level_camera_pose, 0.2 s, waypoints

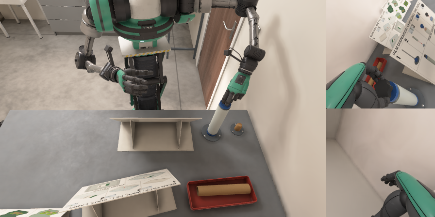R -38 498 514, 99 -11 -11, -14 -39 -91, 96, tips 15 -12 123, 21 106 124, 4 106 125, -13 107 122, -28 104 102. L 327 670 569, 2 100 0, 53 -1 85, 37, tips 16 -20 124, 25 -72 125, 7 -72 125, -10 -43 56, -22 -42 51. Base. Camera 987, 3 80 60, 100 -4 0
R490625378599489489486461409096t500500500i500500500m500500500r500500500l500500500 L582668392502600500553499585037t500500500i500500500m500500500r500500500l500500500 B500500500

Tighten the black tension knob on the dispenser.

R491625378 L582668392501600500583499555023t504456482i497523493m499522491
